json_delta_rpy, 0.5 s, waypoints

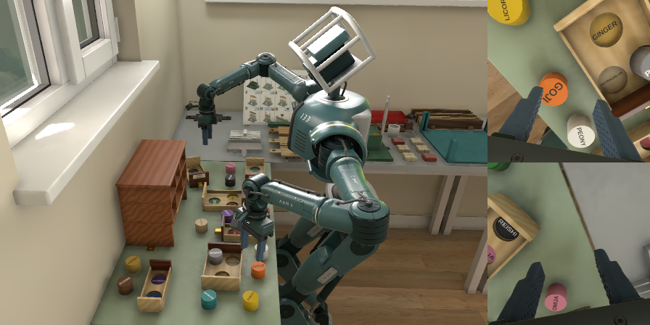R 480 -298 122, 1 0 -100, -17 -99 0, 56. L 283 371 87, 4 3 -100, 66 -75 0, 56. Base. Camera 292 1267 851, 2 -88 -47, -100 -3 1

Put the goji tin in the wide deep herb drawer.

{"right": {"position": {"x": 0.6, "y": 0.4, "z": 0.3}}, "left": {"position": {"x": -19.8, "y": 7.3, "z": -27.8}, "rotation": {"roll": -1.7, "pitch": 2.3, "yaw": -1.1}}}
